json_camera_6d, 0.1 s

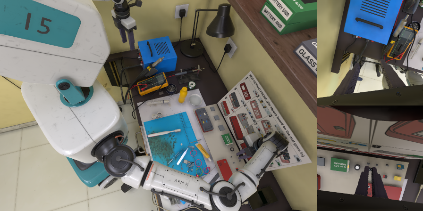R 410 250 825, -4 46 89, 27 86 -43, 9. L -162 -332 887, -2 45 89, 66 68 -33, 60. Base. Camera 898, 2 -45 -89
{"right": {"position": [0.410, 0.250, 0.825], "rotation": [0.961, -0.223, 0.162, 0.272, 0.861, -0.430], "gripper": 0.009}, "left": {"position": [-0.162, -0.332, 0.887], "rotation": [0.755, -0.581, 0.304, 0.656, 0.680, -0.329], "gripper": 0.060}, "base": [0.000, 0.000, 0.000]}

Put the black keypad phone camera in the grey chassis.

{"right": {"position": [0.385, 0.209, 0.840], "rotation": [0.961, -0.223, 0.164, 0.273, 0.861, -0.430], "gripper": 0.008}, "left": {"position": [-0.162, -0.332, 0.887], "rotation": [0.755, -0.581, 0.304, 0.656, 0.680, -0.329], "gripper": 0.060}, "base": [0.000, 0.000, 0.000]}
